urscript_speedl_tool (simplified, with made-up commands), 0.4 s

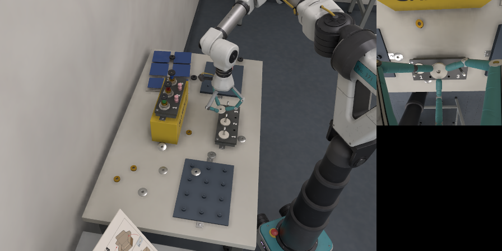R 147 981 970, 3 100 -1, 66 -1 75, 33, tips 0 -22 166, 20 11 167, -21 11 168. Base. Camera 1063, 1 74 67, 100 -2 0

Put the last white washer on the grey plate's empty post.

speedl(in_tool([0.024, 0.123, 0.024, 0.01, 0.04, -0.04]), a=5)
rq_move(228)
set_thumb([0.000, 0.000, 0.000])
set_index([0.000, 0.000, 0.000])
set_middle([0.000, 0.000, 0.000])
set_base([0.000, 0.000, 0.000])
